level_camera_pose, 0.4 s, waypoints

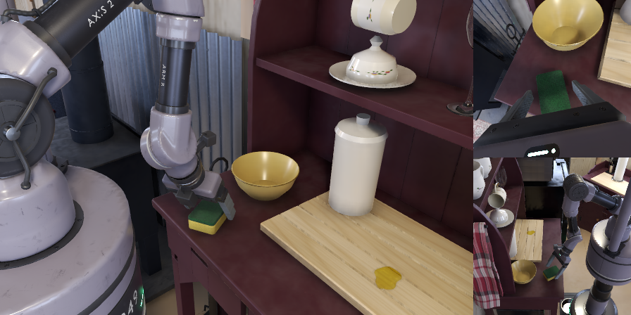R -63 568 780, 21 86 47, 92 -1 -40, 94. Camera 605, 0 49 87, 100 0 0
R484642445521586547592499460094

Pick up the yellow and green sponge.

R484645445521586547592500460038
